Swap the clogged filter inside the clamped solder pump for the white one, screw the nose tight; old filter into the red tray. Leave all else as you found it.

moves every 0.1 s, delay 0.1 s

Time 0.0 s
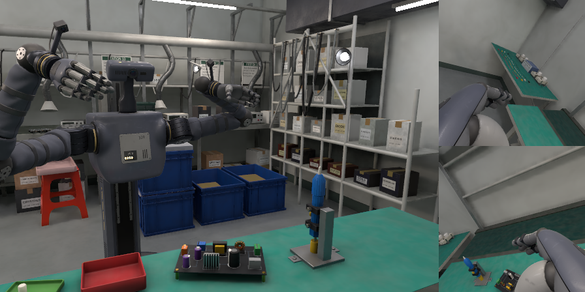C510 R433499440586547518524492403096t515488623i521606624m504606625r487607622l472604602e347550457 L523507551530536412405504469096t515512623i521394624m504394625r487393622l472396602e531533635

hold
R499500500500500501500 L497500499501502500500
R498499501501500503500 L493501497502505500500
R496498501502500506500 L488501495503508500500
R495498501503500508500 L483502493504512501500
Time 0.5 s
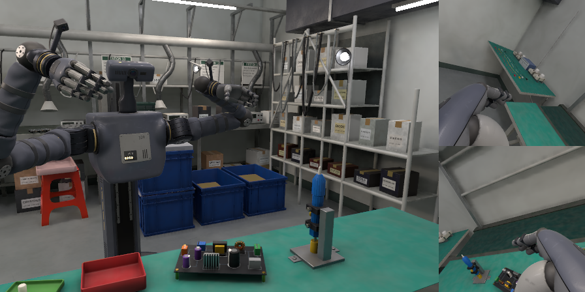C510 R432499440584551519525495403096t515488623i521606624m504606625r487607622l472604602e348548457 L520508550524538411403505476096t515512623i521394624m504394625r487393622l472396602e531533636

R495499502502500507500 L479502491505515501500
R496499502502501505500 L477502490506516501500
R497499501501501503500 L476503490506516501500
L476503490506516501500
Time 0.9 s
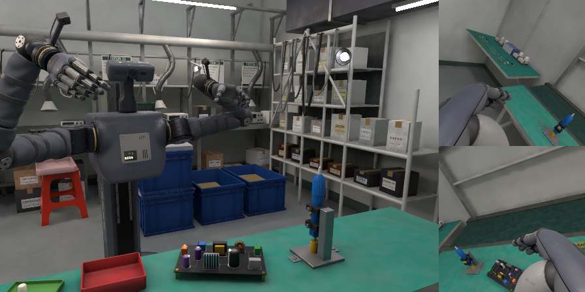C510 R430498441580557520524500403096t515488623i521606624m504606625r487607622l472604602e349543457 L509509546503546411400504499096t515512623i521394624m504394625r487393622l472396602e531532635

L477503489506516501500
L477503489505517501500
L478503489505516501500
L479502490505515501500
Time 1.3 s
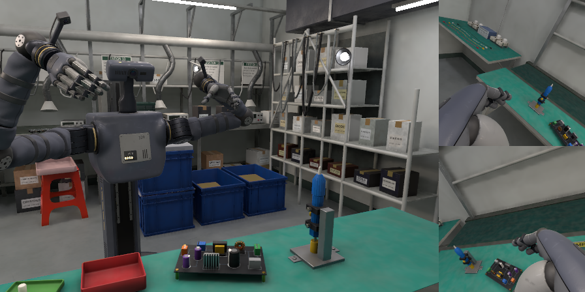C510 R430498441580557520524500403096t515488623i521606624m504606625r487607622l472604602e349543457 L498511542481553418403502524096t515512623i521394624m504394625r487393622l472396602e532531632

L483502492504512500500
L488502494503508500500
L493500497502505500500
Le499498502
